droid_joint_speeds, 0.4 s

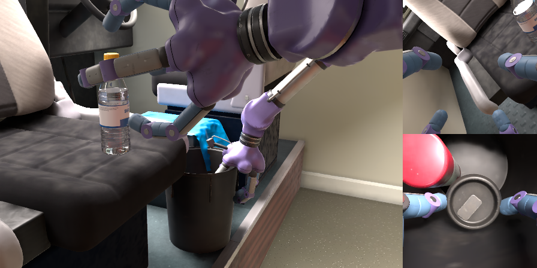R joints 31 -1 11 7 -34 144, 572 -243 162, 24 0 -97, -67 -73 -17, 55, tips 0 -54 178, 55 11 177, 0 21 168, -22 0 168. L joints -26 49 112 20 -8 118, 587 388 630, 93 -23 -29, -25 -97 -2, 109, tips 0 65 179, 65 0 179, 0 -64 179, -65 0 179. Camera 340 872 713, 27 -91 -30, -96 -29 1

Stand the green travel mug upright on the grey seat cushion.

[-0.02, 0.00, 0.04, 0.01, -0.03, 0.00, 0.63, 0.000, -0.026, 0.008, 0.053, -0.002, 0.013, 0.000, 0.045, 0.016, -0.044, 0.000, 0.014, 0.00, 0.00, 0.00, 0.00, 0.00, 0.00, 0.44, 0.000, 0.000, 0.000, 0.000, 0.000, 0.000, 0.000, 0.000, 0.000, 0.000, 0.000, 0.000]
